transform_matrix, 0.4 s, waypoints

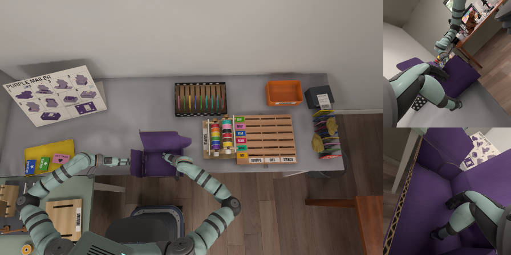R 480 -156 814, 0 1 -100, 58 82 1, 64, tips 13 -1 105, 18 77 105, 4 73 105. L 457 79 901, 2 -43 -90, -4 90 -43, 57, tips 12 -4 105, 18 -74 105, 3 -75 106. Base. Camera 276 -281 2206, 27 0 -96, -2 -100 -1
right matrix: -0.817 0.577 0.004 0.480 0.577 0.817 0.007 -0.156 0.001 0.008 -1.000 0.814; gripper: 0.064; thumb: 0.013 -0.001 0.105; index: 0.018 0.077 0.105; middle: 0.004 0.073 0.105
left matrix: -0.999 -0.045 0.020 0.457 -0.049 0.902 -0.428 0.079 0.001 -0.429 -0.904 0.901; gripper: 0.057; thumb: 0.012 -0.004 0.105; index: 0.018 -0.074 0.105; middle: 0.003 -0.075 0.106
base: 0.000 0.000 0.000

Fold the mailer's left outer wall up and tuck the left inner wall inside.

right matrix: -0.818 0.575 0.000 0.479 0.575 0.818 0.007 -0.156 0.004 0.005 -1.000 0.808; gripper: 0.063; thumb: 0.013 0.002 0.105; middle: 0.004 0.078 0.106
left matrix: -0.999 -0.045 0.020 0.457 -0.049 0.903 -0.427 0.049 0.001 -0.427 -0.904 0.905; gripper: 0.058; index: 0.017 -0.074 0.105
